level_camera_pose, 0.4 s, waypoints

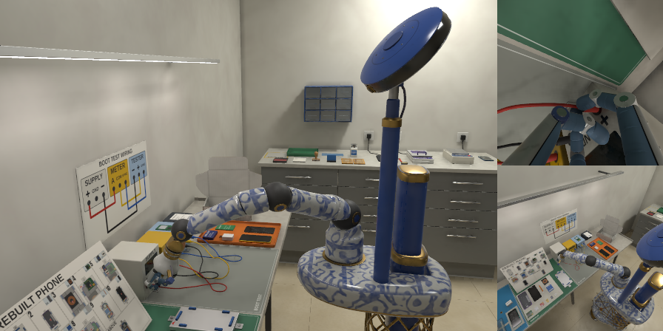R -337 734 1219, -44 89 9, -88 -45 17, 14, tips 0 28 101, 9 -2 128, -7 -2 128. Base. Camera 771, 0 24 97, 100 2 0
R416684555456589509412455517014t500500500i500500500m500500500 B500500500

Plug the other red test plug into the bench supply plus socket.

R417684555456589509412455517002t500462531i504508506m493509506
